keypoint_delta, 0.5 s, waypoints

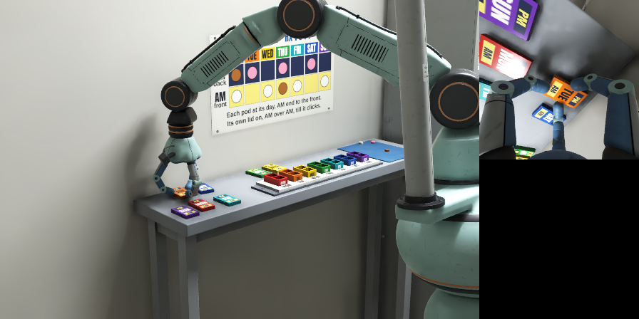R -149 556 1635, -1 100 1, -62 -1 79, 38, tips 0 -25 132, 25 13 133, -24 13 133. Base. Camera 1416, 0 28 96, 100 2 0

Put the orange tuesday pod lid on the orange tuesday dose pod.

R520447506491500512509500489t500500500i495499498m505499498 B500500500
